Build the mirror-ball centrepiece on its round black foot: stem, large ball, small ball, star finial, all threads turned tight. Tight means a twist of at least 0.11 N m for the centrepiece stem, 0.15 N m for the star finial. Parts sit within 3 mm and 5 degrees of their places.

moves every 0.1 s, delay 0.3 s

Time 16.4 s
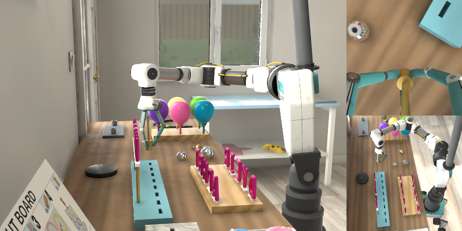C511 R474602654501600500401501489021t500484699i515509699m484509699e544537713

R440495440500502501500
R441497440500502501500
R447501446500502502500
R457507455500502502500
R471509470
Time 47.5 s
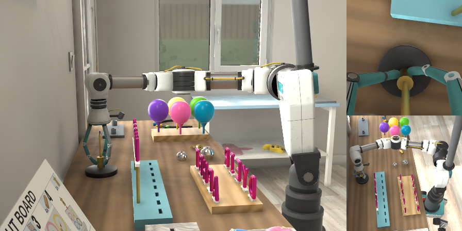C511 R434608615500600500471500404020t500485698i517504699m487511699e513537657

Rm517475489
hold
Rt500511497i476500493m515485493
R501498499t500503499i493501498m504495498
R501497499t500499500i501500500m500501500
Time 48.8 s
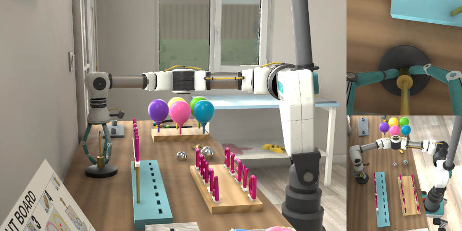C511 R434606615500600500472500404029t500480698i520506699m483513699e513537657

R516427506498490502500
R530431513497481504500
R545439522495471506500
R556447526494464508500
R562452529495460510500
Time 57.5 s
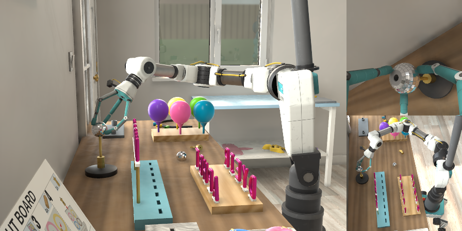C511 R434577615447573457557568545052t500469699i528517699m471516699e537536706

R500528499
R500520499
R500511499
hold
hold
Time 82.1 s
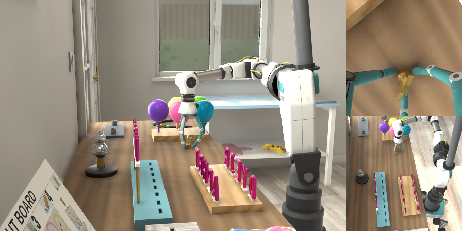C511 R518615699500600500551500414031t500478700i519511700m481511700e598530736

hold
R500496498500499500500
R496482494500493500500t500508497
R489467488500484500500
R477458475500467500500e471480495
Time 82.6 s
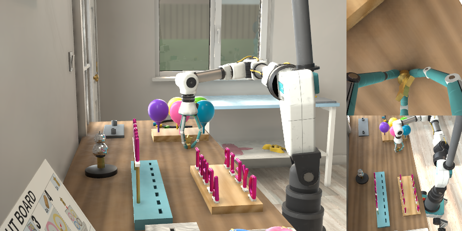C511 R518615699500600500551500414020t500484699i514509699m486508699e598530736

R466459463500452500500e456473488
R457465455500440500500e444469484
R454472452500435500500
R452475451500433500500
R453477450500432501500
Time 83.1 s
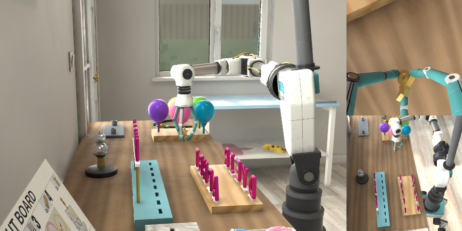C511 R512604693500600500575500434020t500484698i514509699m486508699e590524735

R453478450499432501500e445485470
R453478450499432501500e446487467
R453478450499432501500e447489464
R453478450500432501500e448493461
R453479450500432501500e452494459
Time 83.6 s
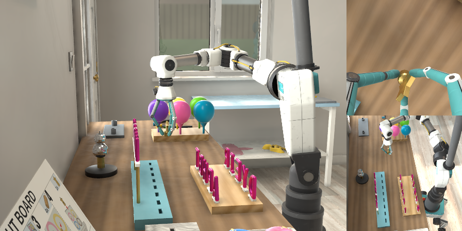C511 R492594674501600500598499521020t500484698i514509699m486508699e565515724

R453478450500432501500e452495455
R453478450500432500500e455497452
R454478451500432500500e456500449
R454477450499432501500t500507498m512495496e458500446
R454478450499432501500e461500442
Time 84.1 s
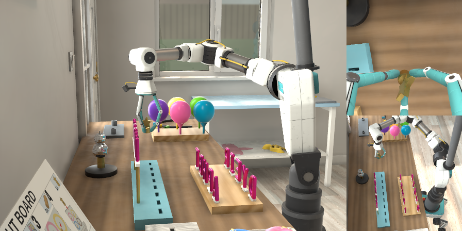C511 R472585654500600500539500592020t500484698i514509699m486508699e543510707

R453478450499432501500
R454479451500432501500
R455483451500432501500
R457486454500434501500
R464494461500443501500
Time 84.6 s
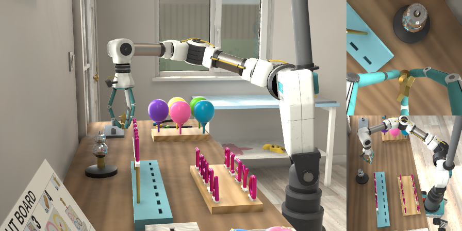C511 R453577634501600500447501585020t500484698i515509699m486509699e526509684

R473501470500455501500
R485503482500471501500
hold
hold
hold
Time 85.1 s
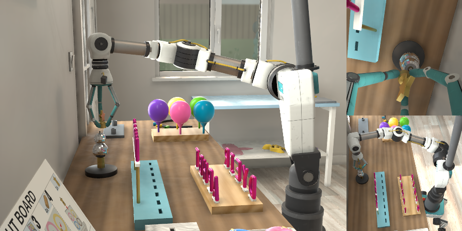C511 R436573616501600500401501516020t500484698i515508699m486509699e515512655

R501499500
hold
hold
R502500499500500502500
R503500500501500504500i488493495m511493496
R504501500
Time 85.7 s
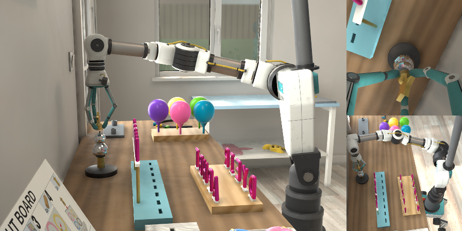C511 R434573615500600500400500502020t500484698i515508699m486509699e515513652

R503502499500500503500
R502504499
R501505499
R501505499
R502505499
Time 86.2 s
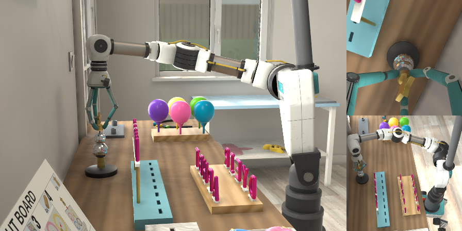C511 R434574615497600501400497502020t500484699i514508699m486508699e515512656

R501506499
R501507499
hold
R501502499m512496496
hold
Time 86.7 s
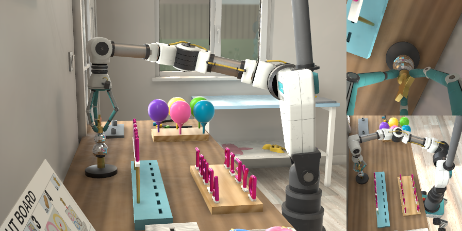C511 R434577615496600500400496502020t500483699i514508699m486508699e515513657

R501499499
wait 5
R501499499500502500500
R501500499500505500500t500513496i483489493m517492493
R501500499500513500500t500512497m517492494
R501500499500523500500t500510497i486492495m514494495
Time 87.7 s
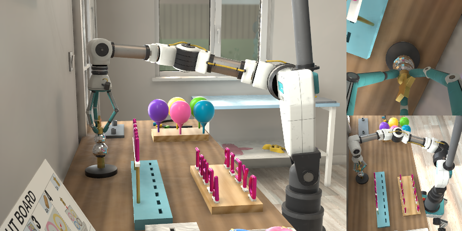C511 R434577615496600500400496503020t500483699i514508699m486508699e515514657

R501499499501541500500t500511497i483491494m515492495
R501499498501558500500t500513496i481491493m516490493
R501499498501569500500t500515495i478492491m518487492
R501500498500575500500i477492492
R501500498500577500500
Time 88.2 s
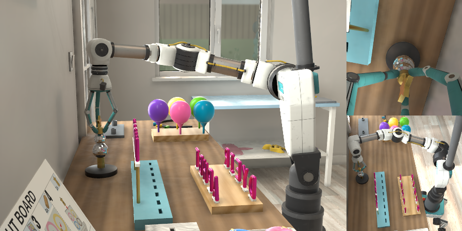C511 R434577615497600501404497526019t500484698i516506699m488509699e515514657

R501499498500577500500t500514496i478493492m517486492
R501499498501577500500
R501499498501577500500
R501500498501577500500
R501500499500577500500
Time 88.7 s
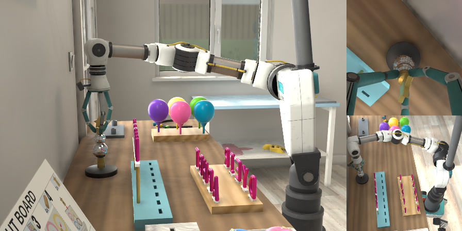C511 R434577615500600503472497596019t500484698i515506699m487509699e515514652

R501500499500577500500
R501500499500577500500i477493492m518486492
R501500499501577500500
R501500498501575499500
R502500498500561500500
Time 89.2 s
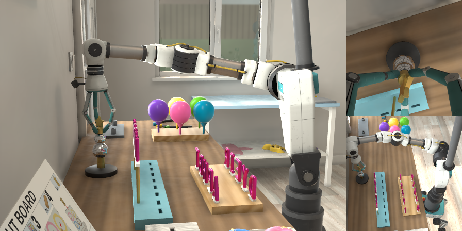C511 R434577615503600502572497570019t500484698i515507699m487509699e514515649

R502500498500546500500
R502499498500534500500i477493492m517485492
R502499498500528500500
R501500498500526500500
R501500498500528500500
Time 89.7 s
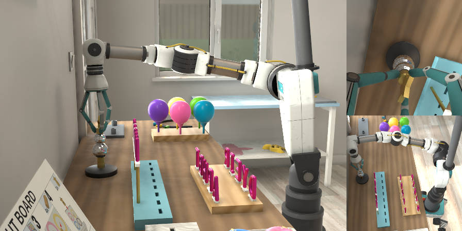C511 R434577615503600499598496483019t500484698i515507699m487509699e514515650

R501500498500541500500
R501500498500557500500
R501500498500569500500i477494492e502497508
R501500498500574500500
R501500498500576500500
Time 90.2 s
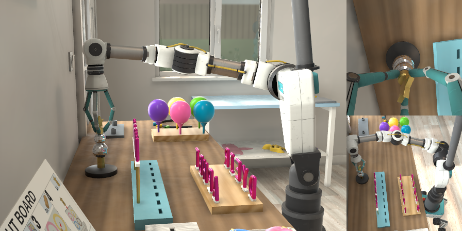C511 R434577615503600497582496443019t500484698i514508699m487508699e514515651

R501500498500577500500
R501500498500577500500
R501500498500575500500
R501500498500565500500
R500500499500551500500
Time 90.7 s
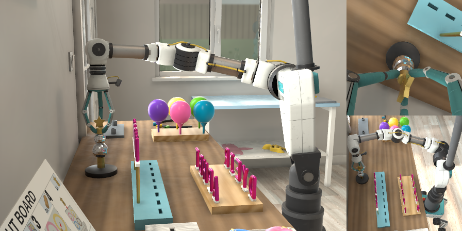C511 R434577615499600496495496400019t500484699i514508699m486508699e515513655

R500500499500532500500
hold
hold
hold
R500500499500500501500i480492493m520489492
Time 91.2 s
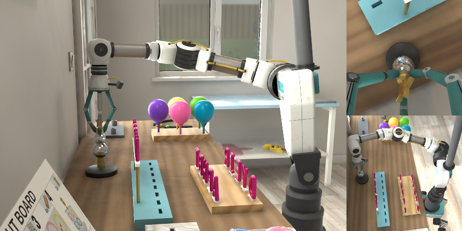C511 R434577615497600498422497437019t500484699i513508699m485507699e516511657

Ri482489493m522491492
Ri483488493m523493492
hold
R501499499500500500500
Ri483487493m523494492
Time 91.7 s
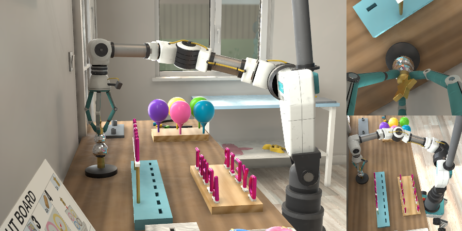C511 R434577615497600498419496442019t500484699i511510699m484504699e516511657

hold
Ri484486492m524495491
R501499499500498500500t500509498i490492496m514496496
R500500499500496500500t500501499i498499499m502499499
R500500499500490500500t500499500i500501500m499499500
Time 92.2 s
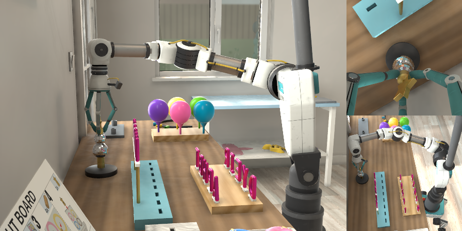C511 R434577615497600498419496442019t500484699i512510699m485506699e516511657

R500500499501479500500t500499500i500501500m498500500
R500500499501465500500t500499500i501501500m498501500
R500499499501448500500t500498500i501501500m498502500
R501499499501435499500t500498500i502501500m498502500
R501498500502427499500t500498500
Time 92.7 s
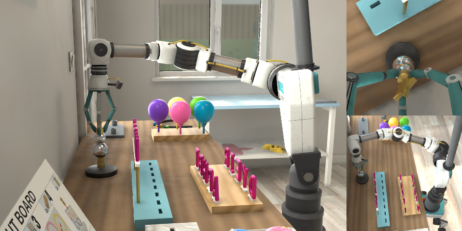C511 R434578615498600498425497434022t500482699i514511699m483505699e516511657

R501499499502424500500t500499500
R501499499502423501500t500501500i502500500
R502499498501423501500t500501500i501500500
R501499499501422501500
R501499499501422500500t500499500i501500500m500501500
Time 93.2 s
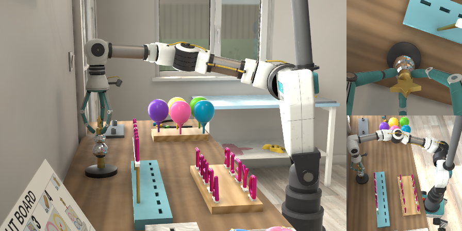C511 R434578615500600499502499400028t500479699i516512699m481508699e515513654

R501499498500422500500i501499500m500502500
R501499498500423500500t500498500i502499500m500503500
R502499498500423500500
R502499498500423501500m500501501
R502499498499422501500t500500501
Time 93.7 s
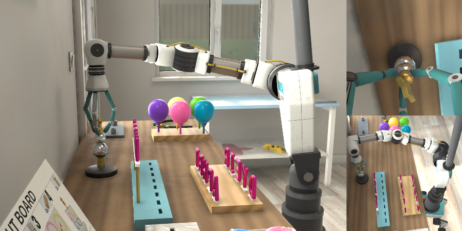C511 R434578615500600500590500456029t500479699i518512699m481509699e515514652

R502499499499422500500
R502499499500422500500
R502499498500422500500
R502499498500422501500
R502499499500423501500
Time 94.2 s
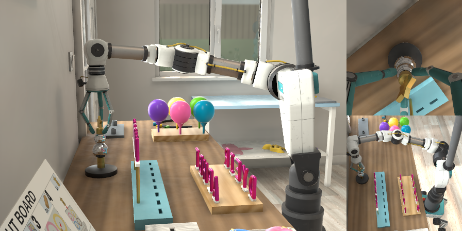C511 R434578614500600500581500559031t500478700i519511699m481511700e514515653

R502499500500423500500
R503499499500423500500
R503498498500422500500
R502498499500422500500
R502499500500422500500
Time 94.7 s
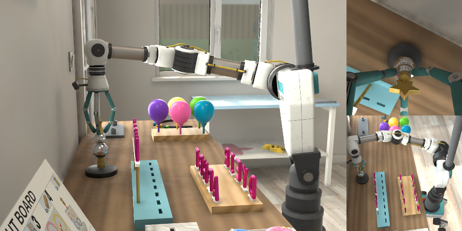C511 R434578615500600500485500599031t500478700i519511699m481511700e514515653

R502499500500427500500
R502499500500439500500
R502498499500455500500
R502499499500473500500
hold
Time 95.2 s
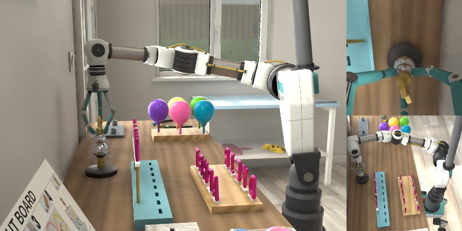C511 R434578615500600500405500532031t500478700i519511699m481511700e514516654

hold
hold
hold
hold
hold
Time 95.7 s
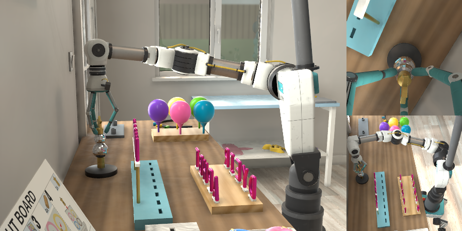C511 R434578615500600500400500492031t500478700i519511699m481511700e514516654

hold
R502499499
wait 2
R502499499500502500500t500503500i499499500m502499500
R502499499500505500500t500506500i496497500m505497500
R502499499500513500500t500506500
R502499499500524500500t500504500i496498500m505498500
R501499498500542500500t500502499i498499499m504498498e500499496
R501499498500559500500t500507497i491495497m510494496
R501498498500571500500t500512496i485492495m515491494
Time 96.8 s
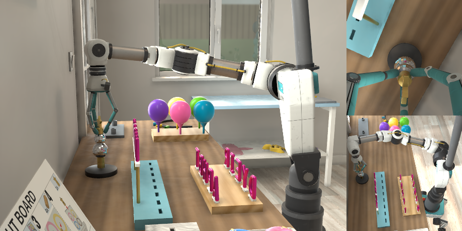C511 R434578615500600500400500498023t500483700i517509700m483509700e514516654

R501498498500577500500t500512496i485493495m514491495
R501498498501579500500
R500498498501579500500i485492494m515491494
R500498499501579500500t500513495i482491493m517489493
R500498499500579500500t500515495i480490492m519488492
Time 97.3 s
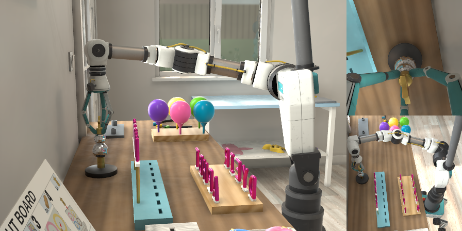C511 R435578614500600500428501569019t500485699i515508699m486509699e515515654

R501498499500579500500i480489492m520488492
R501498500500579500500t500515495
R501498500501580500500
R501498500501580500500t500513495i483491493m516490493
R501498500501579500500t500511496i485492494m514491494
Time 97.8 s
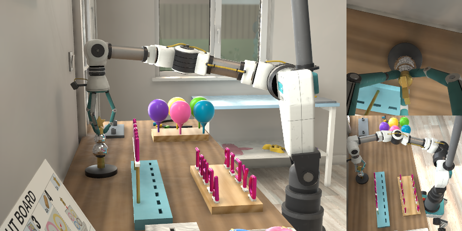C511 R434578614500600500530500595019t500486699i515508699m486508699e514515653

R502498500501576500500t500513496i482491493m516490493
R502498500500563500500t500511496i484492494m514491494
R502498500500547500500t500510497i485493495m513492495
R502498500500535500500
R502498499500529500500
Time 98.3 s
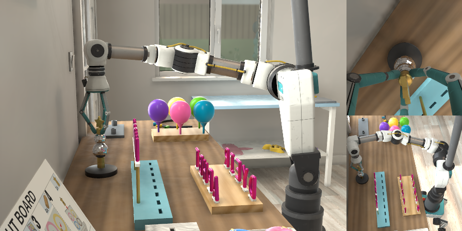C511 R434578615500600500599500515019t500486699i515508699m486508699e514515653

R502498499501527500500
R502498499501526500500e501498495
R502498499500526500500
R502498499500526500500
R502498499500526500500
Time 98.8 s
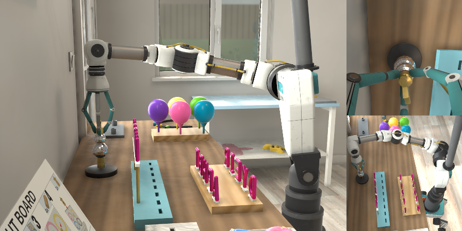C511 R434578615500600500592500461019t500485699i515508699m486508699e515515654

R502498499500526500500
R502498499500526500500
R502498499500529500500
R503498499500543500500
R503498499501559500500
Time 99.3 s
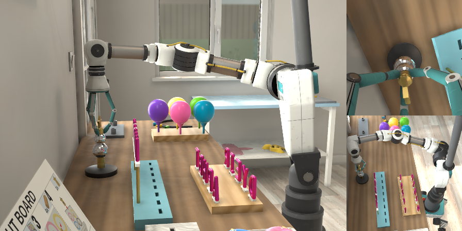C511 R434578615500600500572500430019t500485699i515508699m486508699e515513653

R503498499501571500500
R503498499500576500500
R503498498500578500500
R503498498500577500500
R503498498500566500500i486492494
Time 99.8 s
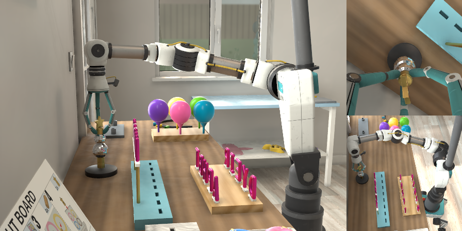C511 R434578615500600500514500401019t500485699i515508699m486508699e515513654

R502498498500551500500
R502498498500532500500t500511497i485491494m515492495
Ri486492495m514493495
hold
R502498499500502500500t500512496i485492494m515492494
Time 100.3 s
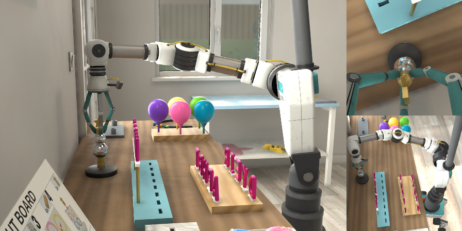C511 R434578615500600500426500433019t500485699i515508699m486508699e515512654

Rt500513496i483491493m517491494
Rt500515495i480489492m519489493
Rt500510497i486492495m513492495
R502498498500498500500t500505499i493496498m507496498
R502498498500496500500t500499500i500499500m500501500
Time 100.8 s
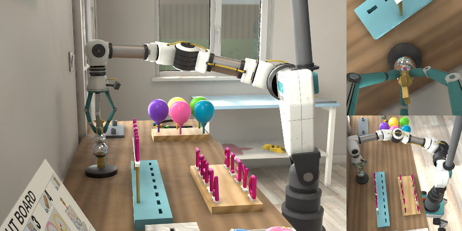C511 R434578615500600500417500445019t500485699i515508699m486508699e515512654

R502498498500488500500i501500500m499501500
R501499499500477500500t500499500i501501500m499501500
R501499499500462500500t500498500i502501500m499501500
R501499500500445500500t500497500i503501500m499501500
R501499500500433500500t500497499i503501499m498502499
R501499500500426501500t500497500i501501500
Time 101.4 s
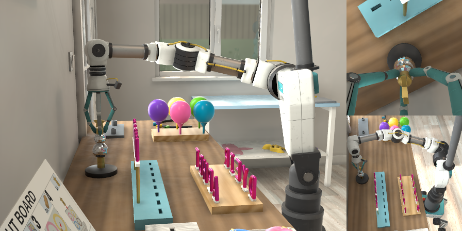C511 R434578615500600500424500435023t500483699i516508699m483509700e515512654

R501499499500424501500i500501500
R500499499500423501500
R500499499500422500500t500499500i500501500
R500499498500422500500
R501499498500422500500
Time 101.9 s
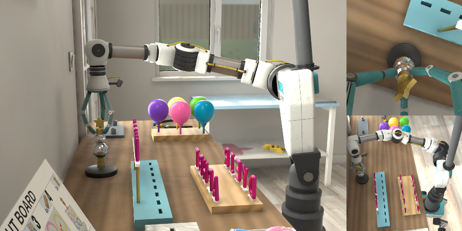C511 R434578615500600500503500400030t500479699i519510699m481511699e515513654

R501499498500422501500
R502499499500422501500
R502499498500422500500
R502499498500422500500
R502499498500422500500
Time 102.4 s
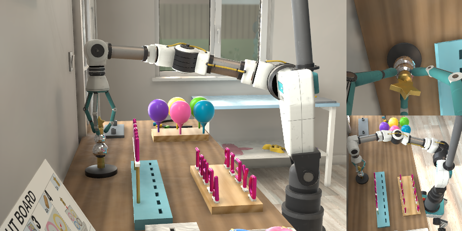C511 R434578615500600500590500457031t500478699i519511699m481511699e515514653

R502498498500423500500
R502498499500423501500
R502499499500422501500
R502499499500422500500
R502499499500422500500
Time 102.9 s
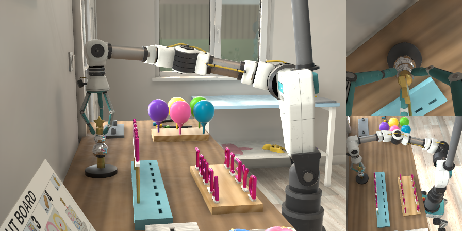C511 R434578614500600500580500560031t500478699i519511699m481511699e514515653

R502499498500422500500e499501497
R502499499499422500500
R502498499499422500500
R502498500500422500500
R502499500500422500500
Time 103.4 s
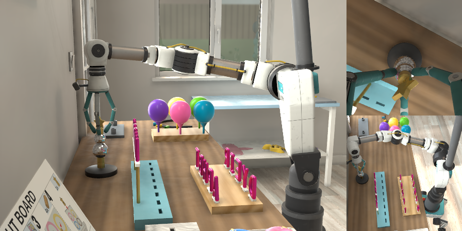C511 R434578614500600500483500599031t500478699i519511699m481511699e514516654

R502499500500429500500
R502499499500442500500
R502499499500459500500
R502499499500477500500
hold
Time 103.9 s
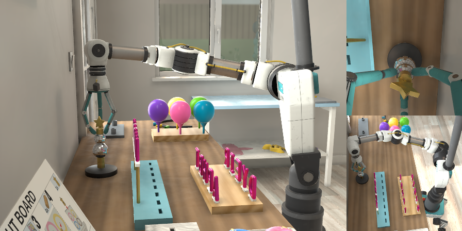C511 R434578615500600500405500531031t500478699i519511699m481511699e514516654

hold
hold
hold
R501499499500502500500t500502500i498499500m502499500
R501499499500505500500t500504500i496498500m504498500
